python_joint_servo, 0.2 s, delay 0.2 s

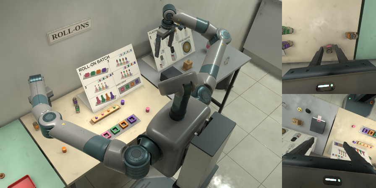R joints 132 75 -105 110 -71 111 -143, 453 -484 1117, 0 -1 -100, 0 100 -1, 128. L joints 86 17 -92 47 -91 85 -155, 800 191 841, 0 0 -100, 8 100 0, 50. Torso joints 645. Base. Camera -239 694 2137, 40 -56 -72, -78 -63 6
right.servo_j([2.310, 1.306, -1.833, 1.919, -1.239, 1.929, -2.497])
right.gripper.move(0.128)
left.servo_j([1.503, 0.293, -1.604, 0.812, -1.580, 1.482, -2.701])
left.gripper.move(0.050)
torso.move(0.645)
base.move(0.000, 0.000, 0.000)

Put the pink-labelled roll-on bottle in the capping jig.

left.servo_j([1.503, 0.290, -1.605, 0.804, -1.579, 1.484, -2.706])
left.gripper.move(0.000)
base.move(0.000, 0.000, -0.001)
